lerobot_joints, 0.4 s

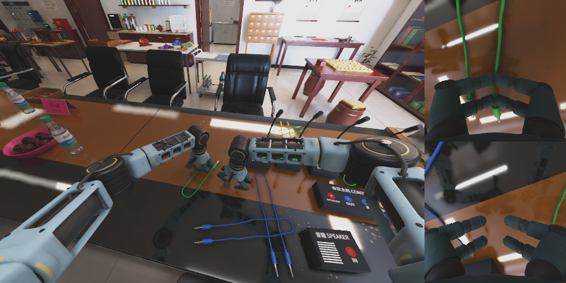R joints 86 31 -106 98 84 -73 10, 454 -94 41, 0 0 -100, 52 85 0, 24, tips 19 -20 109, 19 20 109, -19 20 109, -19 -20 109. L joints 68 10 -81 57 69 -82 -74, 554 52 12, 0 0 -100, 52 85 0, 0, tips 19 5 109, 19 -7 109, -19 -6 109, -19 7 109. Torso joints 652. Base. Head 0 44. Camera 138 -1 597, 72 -1 -69, -1 -100 0
{"right_j1.pos": 86.1, "right_j2.pos": 30.8, "right_j3.pos": -106.0, "right_j4.pos": 98.0, "right_j5.pos": 83.9, "right_j6.pos": -72.6, "right_j7.pos": 10.0, "right_grip.pos": 21, "right_thumb_x.pos": 18.6, "right_thumb_y.pos": -19.8, "right_thumb_z.pos": 108.9, "right_index_x.pos": 18.6, "right_index_y.pos": 20.1, "right_index_z.pos": 109.0, "right_middle_x.pos": -18.6, "right_middle_y.pos": 20.0, "right_middle_z.pos": 108.8, "right_ring_x.pos": -18.6, "right_ring_y.pos": -20.1, "right_ring_z.pos": 109.2, "left_j1.pos": 68.4, "left_j2.pos": 9.6, "left_j3.pos": -81.4, "left_j4.pos": 57.1, "left_j5.pos": 69.1, "left_j6.pos": -82.3, "left_j7.pos": -74.2, "left_grip.pos": 0, "left_thumb_x.pos": 18.6, "left_thumb_y.pos": 5.5, "left_thumb_z.pos": 109.0, "left_index_x.pos": 18.6, "left_index_y.pos": -6.9, "left_index_z.pos": 109.2, "left_middle_x.pos": -18.6, "left_middle_y.pos": -6.1, "left_middle_z.pos": 108.8, "left_ring_x.pos": -18.6, "left_ring_y.pos": 6.7, "left_ring_z.pos": 108.7, "t1.pos": 652.1, "forward.pos": 0.0, "left.pos": 0.0, "turn_left.pos": 0.0, "pan.pos": -0.4, "tilt.pos": 43.5}

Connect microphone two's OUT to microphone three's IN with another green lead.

{"right_j1.pos": 86.2, "right_j2.pos": 28.5, "right_j3.pos": -105.2, "right_j4.pos": 95.3, "right_j5.pos": 84.8, "right_j6.pos": -73.3, "right_j7.pos": 9.4, "right_grip.pos": 21, "right_thumb_x.pos": 18.6, "right_thumb_y.pos": -20.3, "right_thumb_z.pos": 109.0, "right_index_x.pos": 18.6, "right_index_y.pos": 20.1, "right_index_z.pos": 108.9, "right_middle_x.pos": -18.6, "right_middle_y.pos": 20.3, "right_middle_z.pos": 108.6, "right_ring_x.pos": -18.6, "right_ring_y.pos": -20.0, "right_ring_z.pos": 109.3, "left_j1.pos": 68.6, "left_j2.pos": 19.0, "left_j3.pos": -77.8, "left_j4.pos": 67.2, "left_j5.pos": 69.2, "left_j6.pos": -86.5, "left_j7.pos": -52.0, "left_grip.pos": 0, "left_thumb_x.pos": 18.6, "left_thumb_y.pos": 0.5, "left_thumb_z.pos": 105.2, "left_index_x.pos": 18.6, "left_index_y.pos": 1.9, "left_index_z.pos": 103.5, "left_middle_x.pos": -18.6, "left_middle_y.pos": 0.7, "left_middle_z.pos": 104.0, "left_ring_x.pos": -18.6, "left_ring_y.pos": -0.2, "left_ring_z.pos": 103.9, "t1.pos": 653.0, "forward.pos": -0.1, "left.pos": -0.1, "turn_left.pos": 0.0, "pan.pos": -0.5, "tilt.pos": 43.5}
